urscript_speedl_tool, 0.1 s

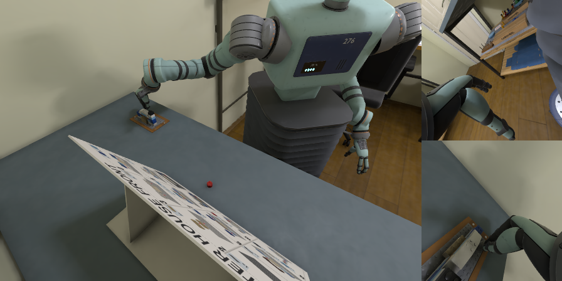R -275 458 691, 0 100 0, -79 0 62, 0, tips 12 33 106, 14 41 105, 5 38 55. L 601 715 595, 0 100 1, -12 -1 99, 81, tips 13 10 103, 18 -89 104, 3 -90 105. Base. Camera 1286, -3 68 73, 100 4 0

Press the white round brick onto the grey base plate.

speedl(in_tool([-0.001, 0.001, -0.096, 0.00, 0.00, 0.00]), a=5) # right
rq_move(255) # right
set_thumb([-0.002, -0.046, 0.010]) # right
set_index([-0.006, 0.043, 0.011]) # right
set_middle([0.000, 0.000, 0.011]) # right
speedl(in_tool([0.000, 0.000, 0.000, 0.00, 0.00, 0.00]), a=5) # left
rq_move(0) # left
set_thumb([0.000, 0.000, 0.000]) # left
set_index([0.000, 0.000, 0.000]) # left
set_middle([0.000, 0.000, 0.000]) # left
set_base([0.000, 0.000, 0.00])
